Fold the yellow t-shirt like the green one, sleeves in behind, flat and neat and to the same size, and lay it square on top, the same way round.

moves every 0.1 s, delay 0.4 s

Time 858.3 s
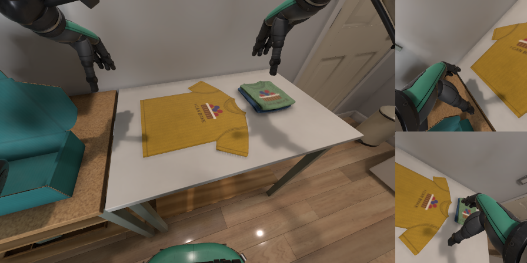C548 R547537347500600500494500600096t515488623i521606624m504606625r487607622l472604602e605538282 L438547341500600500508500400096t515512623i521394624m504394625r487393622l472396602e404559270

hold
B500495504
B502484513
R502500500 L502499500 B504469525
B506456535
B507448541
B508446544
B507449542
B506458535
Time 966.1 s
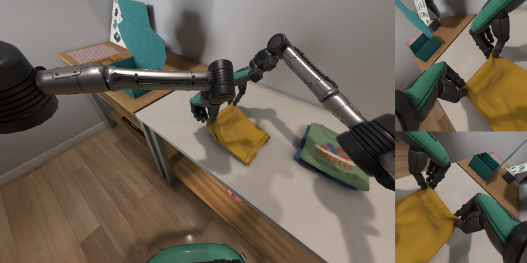C548 R536582365496599487407501538003t517531625i526549625m503549627r488547622l472549609e590553289 L514582341513599503541498409003t516469625i520450625m504451626r487453622l473451609e437525291

hold
hold
R500496500501500500500 L499496499
R499492500501500501500 L499493499
R498490500 L498490500501500501500
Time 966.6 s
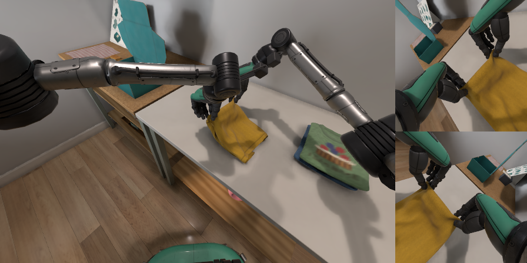C548 R537579364495599488407500538003t517531625i526548625m503549627r488547622l472549609e591552288 L514579341511599505541500409003t516469625i520450625m504451626r487453622l473451609e438524291

R498490500 L498490500
R498489500501501500500 L497489500
R498488500501501501500 L497488500501501500500
R498487500501501501500 L497487500501501501500
R497487499 L496487500501501501500
R496487499501501501500 L496487500501501501500
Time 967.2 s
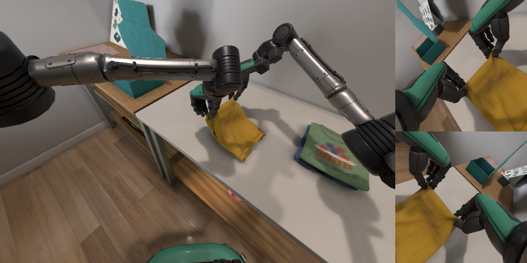C548 R536576364494599489407499538003t517531625i526548625m503549627r488547622l472549609e591551289 L514576341510599505541501409003t516469625i520450625m504451626r487453622l473451609e437522290

R496486500 L495486500501501501500e497491498
R496485500501501501500 L495485501501502501500e495489497
R496485500501501501500 L495485501501502501500
R496485499502502501500 L494485501501502501500
R495484499502502502500 L494485501502502501500
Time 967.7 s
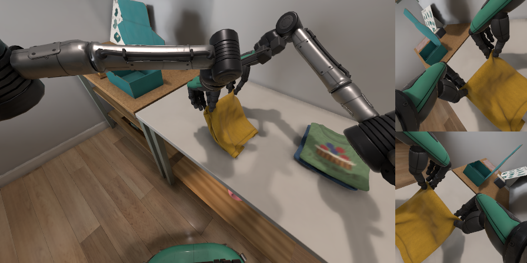C548 R534569364493599491408497540003t517531625i526548625m503549627r488547622l472549609e591549289 L512569342509599507539503408003t516469625i520450625m504451626r487453622l473451609e435519290

R495484499501502502500e502493501 L493485502502502501500
R495485499501502501500 L493485502502503502500
R495486499502503501500 L492486502501504502500
R495486499502504502500 L491485503501504501500
R495485499502506502500 L490485504502505501500
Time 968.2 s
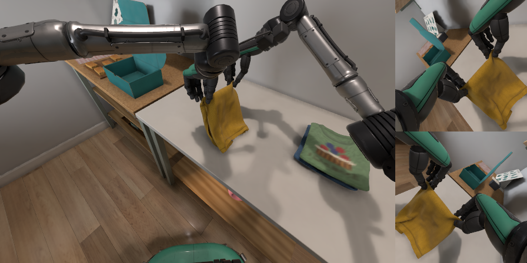C548 R531561364490599494410493542003t517531625i526548625m503549627r488547622l472549609e591546290 L508561342507599509536506407003t516469625i520450625m504451626r487453622l473451609e432514288

R494485498502506501500 L490485504502507502500
R494485498502507501500 L489486504502507502500
R494486498502508502500 L489486505502507501500
R493487498502508502500 L488487505502508501500
R493488497502508501500 L488487505502508501500
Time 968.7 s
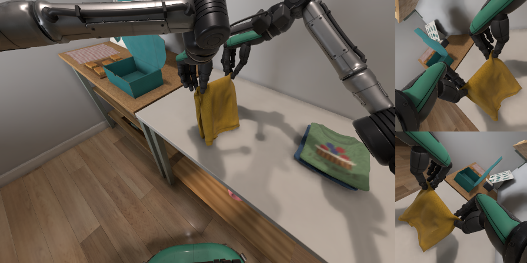C548 R529553364487599498414490549003t517531625i526548625m503549627r488547622l472549609e592545290 L504553344505599512528510404003t516469625i520450625m504451626r487453622l473451609e426512286

R493488497502508501500 L488488505502508501500e484496492
R493489498502508501500 L488489506502508501500
R493491498501507501500 L488491506502508501500
R493492498501507501500 L488492505502508501500
R492493499502507501500i493488495 L489493505502507500500
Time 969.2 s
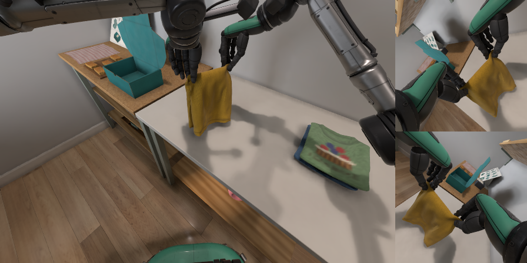C548 R525546363485599504422486561003t517531625i526548625m503549627r488547622l472549609e594544289 L498546347505599515514514402003t517469625i520450626m504451626r487453622l473451609e419510282

R492493498502507501500 L489493505502506500500
R492494498501507500500i495486494 L489494505501506500500
R492494498501506500500t503526491 L489494505501507501500
R492494498502506500500 L489494505502507501500
R492494498502506501500 L489495505502506500500
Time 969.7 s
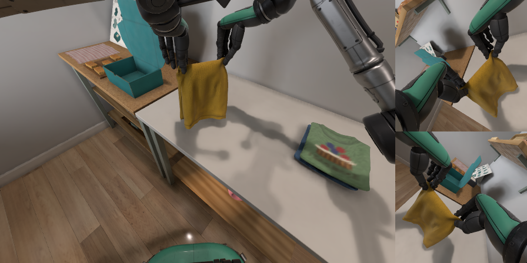C548 R521541362484598509431482570003t515532625i521550625m503549627r488547622l472549609e594542289 L491541350505598517500517402003t517468625i520450626m504451626r487453622l473451609e412511279

R492495498501506501500 L490495504501506500500
R492496499501506500500 L490495505501505500500
R492497499501505500500 L491496505501505500500
R492497498501505500500 L491497504501505500500
R493497498501505500500 L492497504501505500500
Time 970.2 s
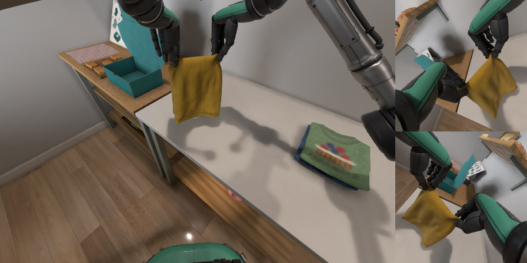C548 R516538362484598513440479577002t516532625i524549625m503549627r488547622l472549609e592541290 L486539353506598519488520403003t517468625i520450626m504451626r487453622l473451609e407513276

R493497499501505500500e497495502 L492497504501505500500
R493497499501504500500e497495502 L492497504501504500500
R494497499501503500500 L493498503500504500500
R494499499501503500500 L494499502500504500500
R495499499500504500500 L494499503501503500500
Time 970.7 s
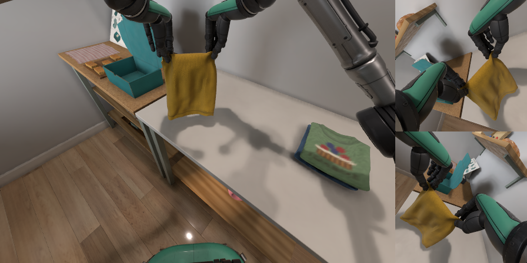C548 R512537361485598517448478583002t516532625i524549625m503549627r488547622l472549609e590540291 L481537356508598520478521405003t518468625i520450626m504451626r487453622l473451609e403514274

R496499499500503500500 L495499503501503500500
R496499499500502500500 L496499502500503500500
L497499501
R499499499501501500500
hold
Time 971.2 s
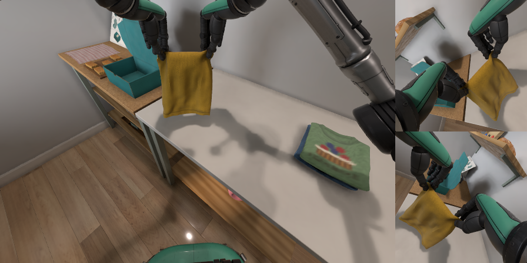C548 R509536361486597518453477585002t516532625i524549625m503549627r488547622l472549609e589539292 L478536357509597520473522406003t518468625i520450626m504451626r487453622l473451609e402515273

R501500499500500500500
hold
R500499500
hold
hold
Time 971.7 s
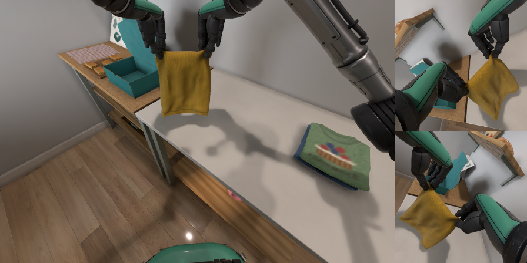C548 R508536361487597519455477586002t515532625i524549625m503549627r488547622l472549609e588539293 L476536358510597520470522407003t518468625i520450626m504451626r487453622l473451609e401516273

hold
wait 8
B500499495
B499497486
B497495474
B496493463
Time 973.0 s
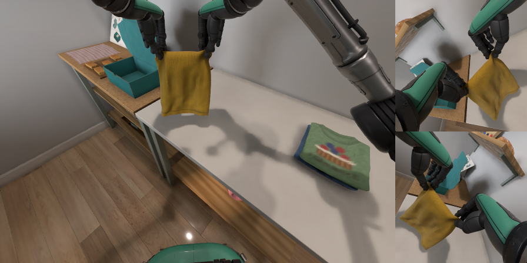C548 R508536361487597519455477586002t515532625i524549625m503549627r488547622l472549609e588539293 L476536358510597520470522407003t518468625i520450626m504451626r487453622l473451609e401516273

B495491452
B495489442
B494488434
B493487429
B492486424
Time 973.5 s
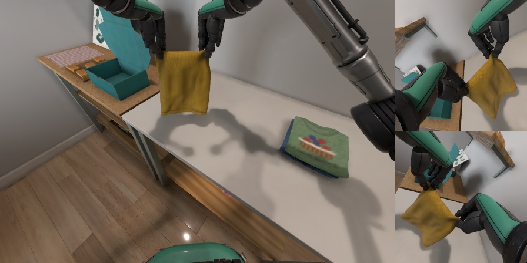C548 R508536361487597519455477586002t515532625i524549625m503549627r488547622l472549609e588539293 L476536358510597520470522407003t518468625i520450626m504452626r487453622l473451609e401516272

B492486422
B492486421
B492486423
B492486426
B493487432
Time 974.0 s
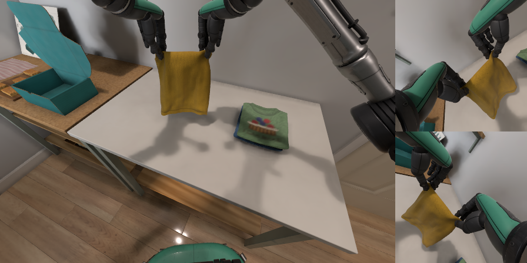C548 R508536361487597519455477586002t515532625i524549625m503549627r488547622l472549609e584539295 L476536358510598520470522407002t519468625i520450626m504452626r487453622l473451609e398516270

B494489439
B495491447
B496492457
B497494469
B499496481
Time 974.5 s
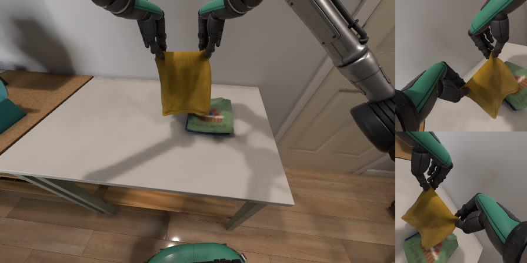C548 R508536361487597519455477586002t514532625i524549625m503549627r488547622l472549609e587539293 L476536358509598520470522407002t520468625i520450626m504452625r487453622l473451609e401516273

hold
hold
hold
hold
hold
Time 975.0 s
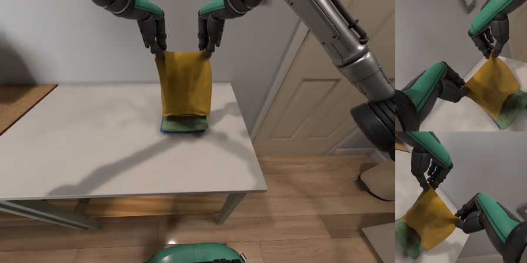C548 R508536361487597519455477586002t514532625i524549625m503549627r488547622l472549609e587539293 L476536358509597520470522407002t520468625i520450626m504453625r487453622l473451609e401516273

hold
hold
hold
hold
hold
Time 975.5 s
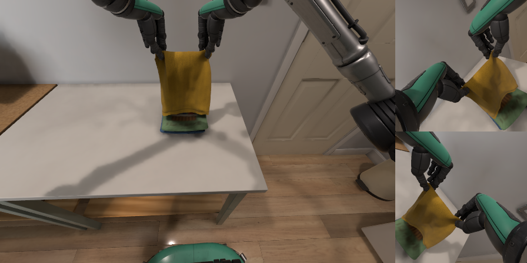C548 R508536361487597519455477586002t514532625i524549625m503549627r488547622l472549609e588539293 L476536358510597520470522407002t520468625i520450626m504453625r487453622l473451609e401516273

hold
hold
hold
hold
hold
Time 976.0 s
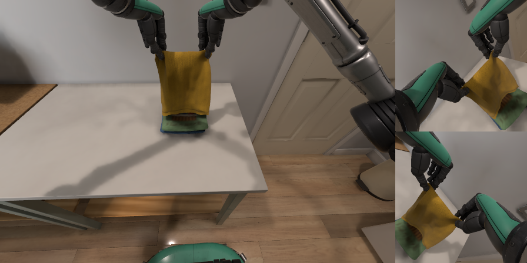C548 R508536361487597519455477586002t514532625i524549625m503549627r488547622l472549609e588539293 L476536358510597520470522407002t520468625i520450626m504453625r487453622l473451609e401516273

hold
hold
hold
hold
hold
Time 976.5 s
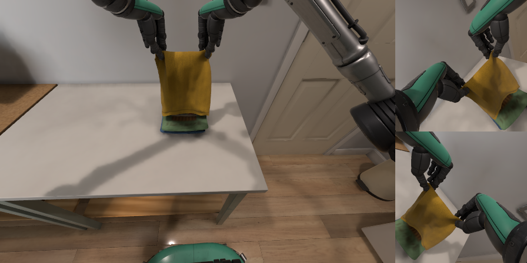C548 R508536361487597519455477586002t514532625i524549625m503549627r488547622l472549609e588539293 L476536358510597520470522407002t520468625i520450626m504453625r487453622l473451609e401516273

hold
R499499503501500500500 L500499503501500500500
R499499506503500500500 L499499506503500500500
R499500508504500500500 L498500509504500500500
R498500510504500500500 L498500510505500501500
R497499512505500501500 L498499512505500501500
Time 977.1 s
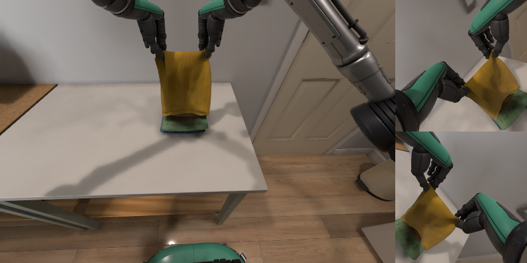C548 R508536361487597519455477586002t514532625i524549625m503549627r488547622l472549609e588539293 L476536358510597520470522407002t520468625i520450626m504453625r487453622l473451609e401516273

R498499514506501501500 L498499514506500500500
R498500515507501500500 L498499515507500500500
R498500516507500500500 L497499516507500500500
R498500516507500501500 L497500517508500500500
R497500517508500501500 L498500517508501501500
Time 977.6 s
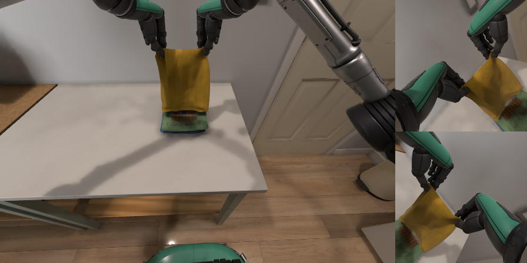C548 R507536366486596526455471585002t514532625i524549625m503550627r488547622l472549609e587539293 L476536363508596527470528409002t520468625i520450626m504453625r487453622l473451609e402517273

R497501518508500501500 L498500518508501501500
R498501518508500501500 L498500518508500500500e503503503
R498500518508500501500 L498501518508500500500e503503503
R498500518508500501500 L498499518509500500500e503504503
R498500517508500501500 L498500517508500500500
